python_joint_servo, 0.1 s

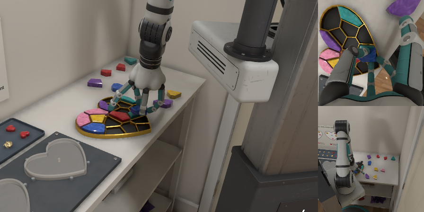R joints -59 40 135 -87 7 -55, 265 286 51, 14 0 -99, -93 -35 -13, 28, tips 0 -19 147, 94 -31 143, 13 18 146, -14 19 148, -93 -30 143. Torso joints 789. Base. Camera -563 519 535, 83 -29 -48, -26 -96 12
arm.servo_j([-1.031, 0.702, 2.357, -1.513, 0.119, -0.962])
arm.gripper.move(0.028)
arm.move_thumb(0.000, -0.019, 0.147)
arm.move_index(0.094, -0.031, 0.143)
arm.move_middle(0.013, 0.018, 0.146)
arm.move_ring(-0.014, 0.019, 0.148)
arm.move_little(-0.093, -0.030, 0.143)
torso.move(0.789)
base.move(0.000, 0.000, 0.000)

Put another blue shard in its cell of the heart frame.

arm.servo_j([-1.084, 0.708, 2.380, -1.783, 0.148, -0.752])
arm.gripper.move(0.013)
arm.move_thumb(0.000, -0.013, 0.144)
arm.move_index(0.094, -0.031, 0.142)
arm.move_middle(0.010, 0.014, 0.145)
arm.move_ring(-0.010, 0.013, 0.145)
arm.move_little(-0.093, -0.030, 0.142)
